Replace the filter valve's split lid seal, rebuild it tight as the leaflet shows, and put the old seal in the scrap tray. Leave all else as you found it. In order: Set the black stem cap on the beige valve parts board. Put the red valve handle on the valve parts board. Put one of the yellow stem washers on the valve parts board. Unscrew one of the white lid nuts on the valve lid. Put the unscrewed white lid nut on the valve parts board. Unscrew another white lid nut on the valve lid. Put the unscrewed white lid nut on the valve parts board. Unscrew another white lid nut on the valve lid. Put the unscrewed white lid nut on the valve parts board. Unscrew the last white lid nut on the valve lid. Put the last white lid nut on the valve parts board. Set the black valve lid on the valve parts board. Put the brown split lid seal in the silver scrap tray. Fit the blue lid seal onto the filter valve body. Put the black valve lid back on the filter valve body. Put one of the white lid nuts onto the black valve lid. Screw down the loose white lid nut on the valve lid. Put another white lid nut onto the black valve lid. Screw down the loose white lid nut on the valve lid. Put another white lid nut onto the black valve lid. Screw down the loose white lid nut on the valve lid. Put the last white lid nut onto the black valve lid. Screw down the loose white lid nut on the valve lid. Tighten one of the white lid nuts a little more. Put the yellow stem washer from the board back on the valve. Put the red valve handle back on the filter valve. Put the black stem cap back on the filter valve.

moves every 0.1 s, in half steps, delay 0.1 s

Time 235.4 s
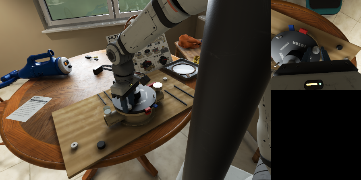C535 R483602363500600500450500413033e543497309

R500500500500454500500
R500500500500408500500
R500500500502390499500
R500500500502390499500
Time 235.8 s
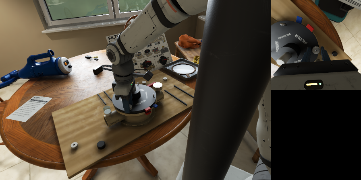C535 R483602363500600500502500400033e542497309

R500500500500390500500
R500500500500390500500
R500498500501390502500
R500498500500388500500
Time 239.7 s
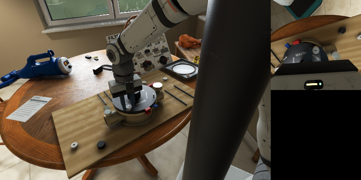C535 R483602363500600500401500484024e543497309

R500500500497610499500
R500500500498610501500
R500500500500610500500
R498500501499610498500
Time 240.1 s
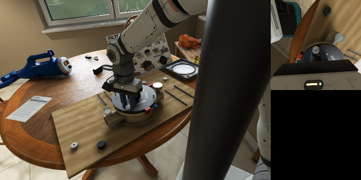C535 R483602363500600500421499562024e543497309

R498500501497610499500
R498500501498612501500
R498500501498612501500
R498500501498610501500
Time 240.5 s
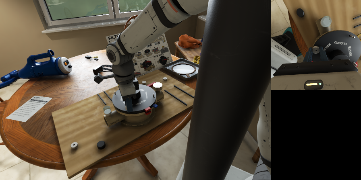C535 R483602363500600501504499600024e543497309

R498500501498610501500
R498500501498610501500
R498500501498610501500
R499500503498610501500
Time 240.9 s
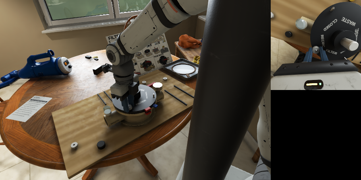C535 R483602363500600501569499572024e542497309

R499500503498612501500
R499500503500612500500
R499500503500610500500
R499500503500610500500
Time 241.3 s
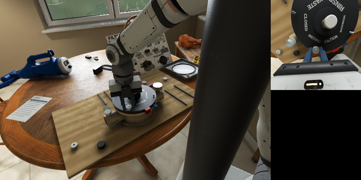C535 R483602363500600500600500497024e542497309

R499500503500610500500
R501500502500610500500
R501500502500612500500
R501500502498612501500
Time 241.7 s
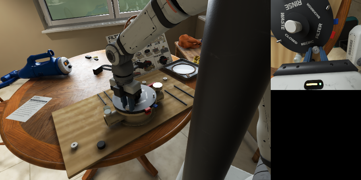C535 R483602363500600500565500424024e542497309

R501500502498610501500
R501500502498610501500
R501500502497610499500
R501500502497602499515
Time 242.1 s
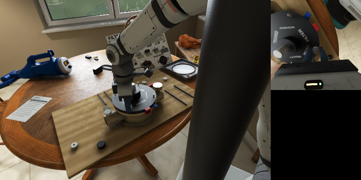C535 R483602363500600500477500403024e542497309

R503500501498564501510
R503500501500524500500
R500500500
hold
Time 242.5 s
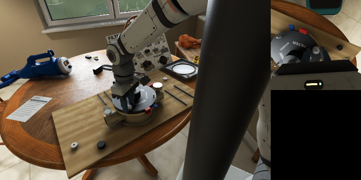C535 R483602363500600500450500414034e542497309

hold
hold
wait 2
R500500500500454500500
R500500500500406500500
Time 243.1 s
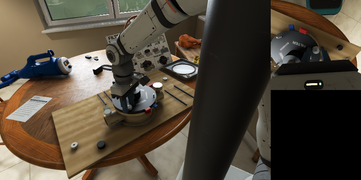C535 R483602363500600500454500411034e542497309

R500500500500390500500
R500500500500390500500
R500500500501390502500
R500498500501390502500
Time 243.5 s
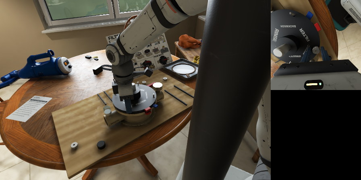C535 R483602363500600500533500406034e542497309

R502498499500390500500
R500500500500390500500
R500500500500390500500
R500500500500390500500
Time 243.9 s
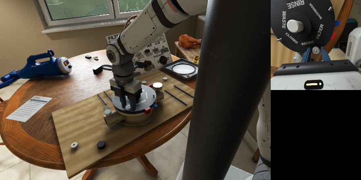C535 R483602363500600500592500461034e542497309

R500500500500390500500
R500500500500390500500
R500500500503390501500
R500500500503388501500
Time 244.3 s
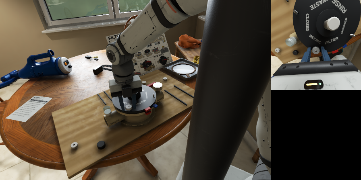C535 R483602363500600500586500551034e542497309

R500498500500388500500
R500498500500390500500
R500500500500390500500
R502500499502390499500
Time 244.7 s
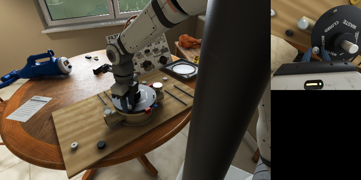C535 R483602363500600500529500596034e542497309

R500500500502390499500
R500500500500390500500
R500500500500390500500
R500500500501390502500
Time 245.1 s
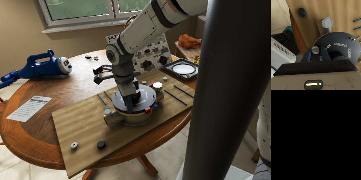C535 R483602363500600500440500580034e542497309

R500500500501390502500
R500500500500390500500
R500500500500390500500
R500498500501390502500
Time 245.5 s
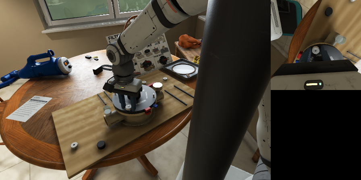C535 R483602363500600500402500520034e542497310

R500498500501390502500
R500500500502396499500
R500500500502436499500
R500500500500478500500
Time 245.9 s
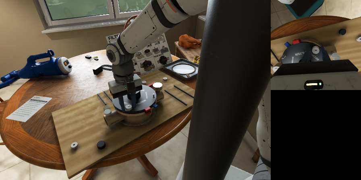C535 R483602363500600500416500446034e542497309

hold
R500500500500500500480
hold
hold
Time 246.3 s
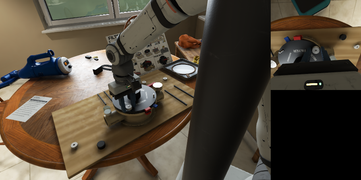C535 R483602363500600500418500442028e542497309

hold
hold
hold
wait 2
R500500500500546500500
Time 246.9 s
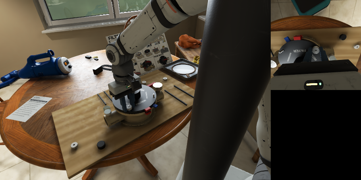C535 R483602363500600500418500442025e542497309

R500500500498594501500
R500500500498610501500
R500500500498610501500
R500500500498610501500
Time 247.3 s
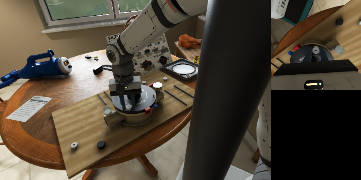C535 R483602363500600500403500525025e542497309

R500500500500610500500
R500500500500610500500
R500500500498610501500
R498500501498610501500
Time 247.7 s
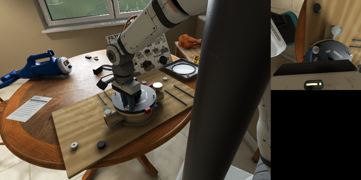C535 R483602363500600500453500588025e543497309

R498500501500612500500
R498500501499610498500
R498500501497610499500
R498500501498610501500
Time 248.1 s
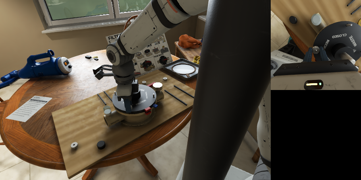C535 R483602363500600500534499594025e542497309

R498500501498610501500
R498500501498610501500
R499500503498612501500
R499500503498612501500
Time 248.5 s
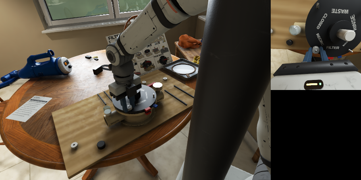C535 R483602363501600501588499547025e542497309

R499500503498610501500
R499500503498610501500
R499500503500610500500
R499500503500610500500
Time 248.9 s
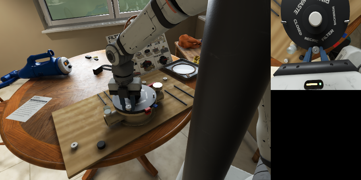C535 R483602363501600500594499466025e542497309

R501500502500610500500
R501500502500612500500
R501500502500612500500
R501500502500610500500
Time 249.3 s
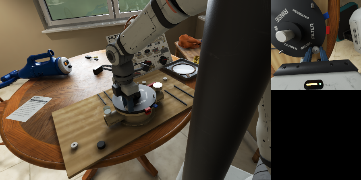C535 R483602363500600500538500407025e542497309

R501500502500610500500
R501500502500610500500
R501500502498602501514
R501500502498564501509
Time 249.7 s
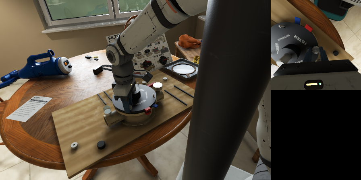C535 R483602363500600500454500411031e542497309

R502500499500524500500
hold
hold
hold
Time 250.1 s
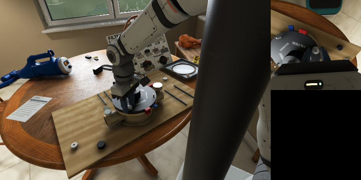C535 R483602363500600500450500414034e542497309

R498500501500452500500
R500500500500406500500
R500500500500392500500
R500498500500390500500
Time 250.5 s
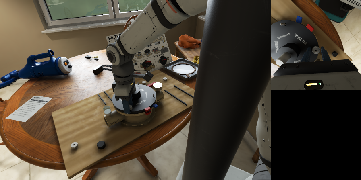C535 R483602363500600500513500401034e542497309

R500500500500390500500
R500500500500390500500
R500500500500390500500
R500500500500388500500
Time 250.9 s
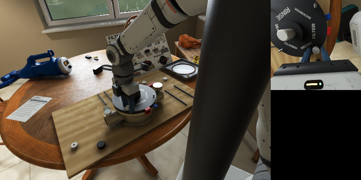C535 R483602363500600500576500435034e542497310

R500500500501388502500
R500500500501390502500
R502498499502390499500
R500500500502390499500
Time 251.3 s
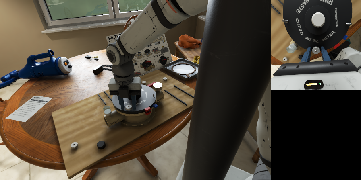C535 R483602363500600500599500513034e542497309

R500500500500390500500
R501500502500390500500
R500498500500390500500
R500500500500390500500
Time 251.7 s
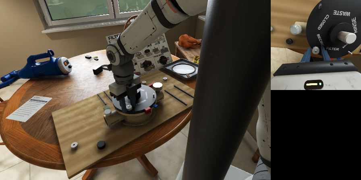C535 R483602363500600500548500587034e542497309

R500500500501390502500
R500500500501390502500
R500498500502390499500
R500500500502390499500
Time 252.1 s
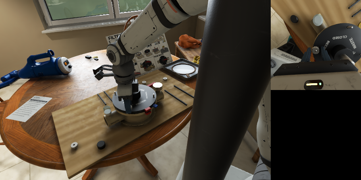C535 R483602363500600500478500598034e542497309

R500500500500390500500
R502500499500390500500
R500500500501390502500
R500500500501388502500
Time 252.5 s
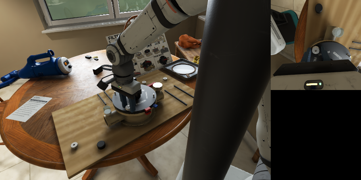C535 R483602363500600500408500540034e542497309

R500500500500388500500
R500500500502390499500
R500498500501390502500
R500498500501398502500
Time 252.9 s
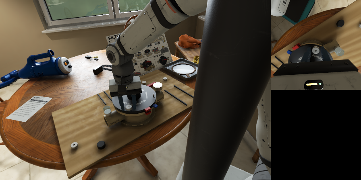C535 R483602363500600500409500459034e542497309

R500500500500436500500
hold
hold
R500500500500500500479
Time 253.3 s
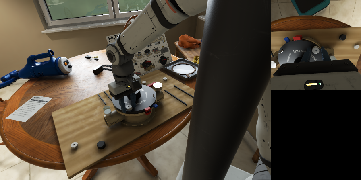C535 R483602363500600500418500443034e542497310

hold
hold
hold
hold
